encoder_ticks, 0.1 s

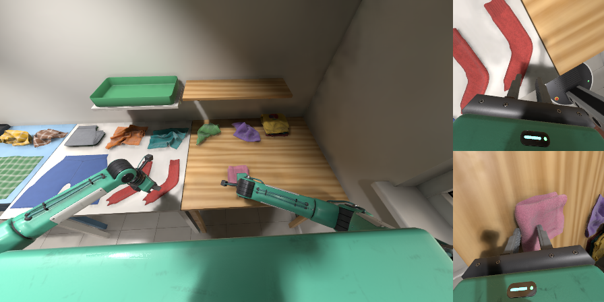R joints 26 29 -70 104 4 -73 -19, 505 -95 29, 53 1 -85, 85 0 53, 36. L joints 17 61 -42 117 55 -70 3, 462 318 123, 18 -17 -97, -65 -76 1, 31. Torso joints 808. Base. Head -3 52. Camera 130 -2 792, 62 -3 -78, -5 -100 0
2342,2382,1253,3229,2093,1213,1835,36,2239,2742,1569,3376,2672,1256,2082,31,808,0,0,2048,2015,2635

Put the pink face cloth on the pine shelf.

2340,2381,1253,3224,2092,1216,1836,27,2239,2742,1569,3376,2672,1256,2082,31,808,0,0,2048,2015,2635
